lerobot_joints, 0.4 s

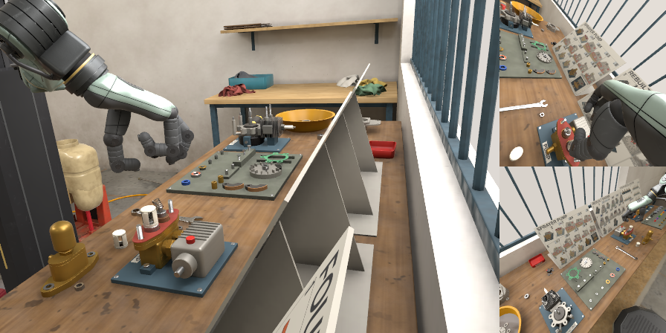R joints 47 36 71 39 -100 -75, 585 -343 161, 1 2 -100, 79 62 2, 23, tips 22 27 129, 22 86 130, 8 52 90, -13 48 79. Torso joints 739. Base. Camera 936 -872 363, -32 89 -32, 95 31 -7
{"j1.pos": 46.5, "j2.pos": 35.7, "j3.pos": 71.0, "j4.pos": 39.0, "j5.pos": -100.2, "j6.pos": -75.0, "grip.pos": 20, "thumb_x.pos": 22.1, "thumb_y.pos": 26.8, "thumb_z.pos": 128.5, "index_x.pos": 22.3, "index_y.pos": 85.8, "index_z.pos": 130.3, "middle_x.pos": 8.1, "middle_y.pos": 52.0, "middle_z.pos": 89.7, "ring_x.pos": -13.3, "ring_y.pos": 48.2, "ring_z.pos": 79.4, "t1.pos": 739.4, "forward.pos": 0.0, "left.pos": 0.0, "turn_left.pos": 0.0}

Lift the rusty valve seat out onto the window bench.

{"j1.pos": 46.2, "j2.pos": 35.5, "j3.pos": 60.5, "j4.pos": 38.2, "j5.pos": -92.0, "j6.pos": -82.8, "grip.pos": 18, "thumb_x.pos": 22.1, "thumb_y.pos": 27.6, "thumb_z.pos": 128.7, "index_x.pos": 22.5, "index_y.pos": 83.5, "index_z.pos": 130.3, "middle_x.pos": 8.1, "middle_y.pos": 52.9, "middle_z.pos": 89.7, "ring_x.pos": -13.3, "ring_y.pos": 48.2, "ring_z.pos": 79.5, "t1.pos": 739.5, "forward.pos": 0.0, "left.pos": 0.0, "turn_left.pos": 0.0}
